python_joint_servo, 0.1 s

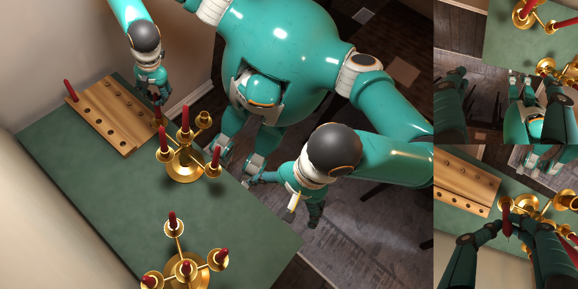R joints 127 87 -99 128 -67 81 135, 357 -240 299, -1 1 -100, -29 96 1, 6, tips 0 -12 145, 12 12 146, -12 10 147. L joints 114 63 -61 84 -73 114 -38, 489 208 442, 0 0 -100, 0 -100 0, 126, tips 0 75 145, 12 -74 147, -12 -74 147. Torso joints 459. Base. Camera 746 138 1014, -44 -17 -88, -52 85 10
right.servo_j([2.222, 1.525, -1.727, 2.237, -1.166, 1.408, 2.355])
right.gripper.move(0.006)
right.move_thumb(0.000, -0.012, 0.145)
right.move_index(0.012, 0.012, 0.146)
right.move_middle(-0.012, 0.010, 0.147)
left.servo_j([1.987, 1.094, -1.063, 1.465, -1.275, 1.989, -0.655])
left.gripper.move(0.126)
left.move_thumb(0.000, 0.075, 0.145)
left.move_index(0.012, -0.074, 0.147)
left.move_middle(-0.012, -0.074, 0.147)
torso.move(0.459)
base.move(0.000, 0.000, 0.000)

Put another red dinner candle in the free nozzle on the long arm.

right.servo_j([2.214, 1.525, -1.730, 2.245, -1.175, 1.399, 2.360])
right.gripper.move(0.000)
right.move_thumb(0.000, -0.003, 0.141)
right.move_index(0.012, 0.005, 0.143)
right.move_middle(-0.012, 0.001, 0.143)
